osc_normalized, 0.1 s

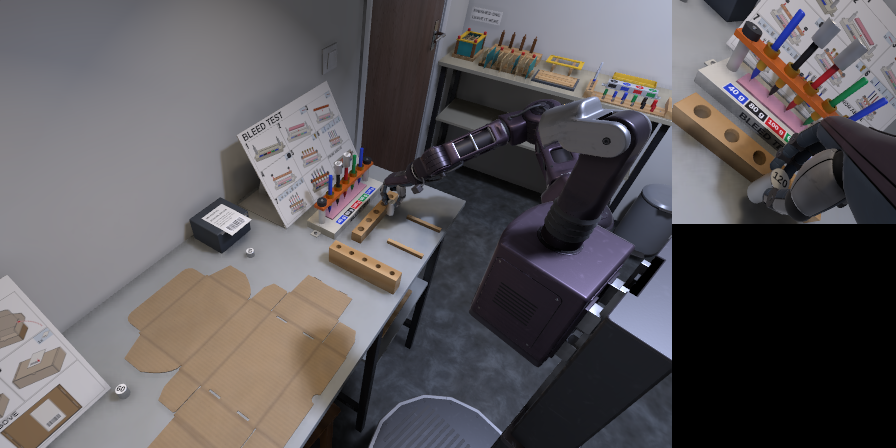R 516 -156 79, 0 1 -100, 97 26 0, 15, tips 13 25 104, 20 53 105, 5 54 105, -8 34 49, -18 33 45. Base. Camera -57 574 843, 54 -49 -69, -65 -76 3

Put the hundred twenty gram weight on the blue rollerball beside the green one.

[0.099, -0.016, 0.098, -0.005, 0.004, -0.036, 0.98, 0.000, 0.000, 0.000, 0.000, 0.000, 0.000, 0.000, 0.000, 0.000, 0.000, 0.000, 0.000, 0.000, 0.000, 0.000, 0.000, 0.000, 0.000]
